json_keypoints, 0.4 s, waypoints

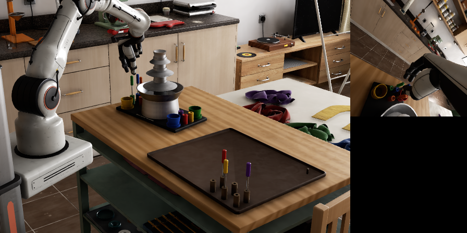R 784 199 1056, 18 -3 -98, 49 87 7, 22, tips 20 45 177, 34 88 178, 9 88 178, -14 58 89, -30 57 80. Base. Camera -938 -1165 1703, 78 51 -37, 55 -84 0
{"arm": {"points": [762.2, 202.5, 1173.4, 774.1, 181.0, 1054.1, 794.7, 217.2, 1056.9], "thumb": [20.2, 44.8, 176.5], "index": [33.9, 87.6, 178.3], "middle": [8.7, 88.2, 178.1], "ring": [-14.2, 58.2, 88.5], "little": [-30.5, 56.7, 80.0]}, "base": [0.0, 0.0, 0.000]}

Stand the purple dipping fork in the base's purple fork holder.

{"arm": {"points": [698.7, 167.0, 1194.1, 708.2, 145.5, 1074.7, 731.4, 177.7, 1077.4], "thumb": [20.3, 45.0, 176.5], "index": [33.9, 86.4, 178.3], "middle": [8.7, 86.9, 178.1], "ring": [-14.2, 58.1, 93.1], "little": [-30.8, 56.6, 83.1]}, "base": [0.2, 0.0, 0.000]}
